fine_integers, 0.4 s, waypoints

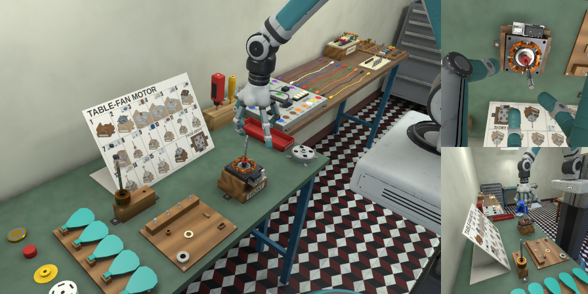R 516 81 224, 1 0 -100, 76 66 0, 64, tips 0 -40 147, 112 -37 129, 24 32 147, -23 32 147, -112 -36 130. Base. Camera 4 819 761, 54 -62 -57, -74 -68 4
51583,8118,22393,13023,28531,28,6392,0,-4041,14710,11241,-3659,12913,2354,3211,14689,-2345,3198,14675,-11247,-3637,12961,0,0,0

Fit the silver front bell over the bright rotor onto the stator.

50222,-654,20951,5789,30888,24,9498,0,-5487,14713,11265,-3676,12888,3209,4446,14704,-3250,4522,14681,-11274,-3644,12945,-3,-3,1
